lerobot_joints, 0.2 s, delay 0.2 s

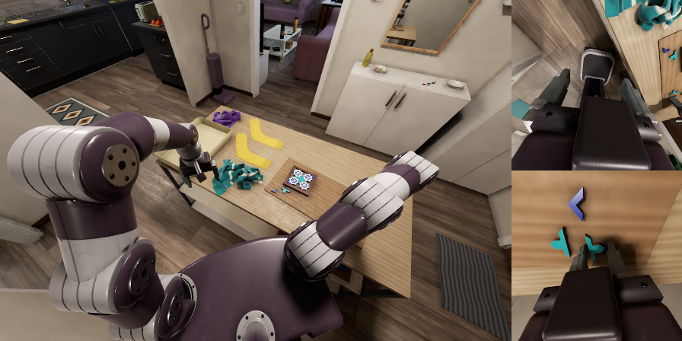R joints 74 52 27 94 1 6 -32, 157 -528 35, 0 0 -100, -69 -73 0, 38. L joints -20 16 10 106 0 48 20, 409 62 333, 0 0 -100, 0 -100 0, 94. Torso joints 770. Base. Camera 12 -24 877, 57 -17 -81, -29 -96 0
{"right_j1.pos": 74.1, "right_j2.pos": 52.3, "right_j3.pos": 27.4, "right_j4.pos": 94.0, "right_j5.pos": 0.9, "right_j6.pos": 6.3, "right_j7.pos": -31.7, "right_grip.pos": 41, "left_j1.pos": -19.7, "left_j2.pos": 16.1, "left_j3.pos": 10.2, "left_j4.pos": 105.6, "left_j5.pos": 0.0, "left_j6.pos": 48.0, "left_j7.pos": 19.7, "left_grip.pos": 100, "t1.pos": 769.9, "forward.pos": 0.0, "left.pos": 0.0, "turn_left.pos": 0.0}

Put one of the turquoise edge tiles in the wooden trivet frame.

{"right_j1.pos": 74.1, "right_j2.pos": 53.3, "right_j3.pos": 27.4, "right_j4.pos": 93.2, "right_j5.pos": 0.5, "right_j6.pos": 6.4, "right_j7.pos": -31.2, "right_grip.pos": 27, "left_j1.pos": -19.7, "left_j2.pos": 16.1, "left_j3.pos": 10.2, "left_j4.pos": 105.6, "left_j5.pos": 0.0, "left_j6.pos": 48.0, "left_j7.pos": 19.7, "left_grip.pos": 100, "t1.pos": 769.9, "forward.pos": 0.0, "left.pos": 0.0, "turn_left.pos": 0.0}
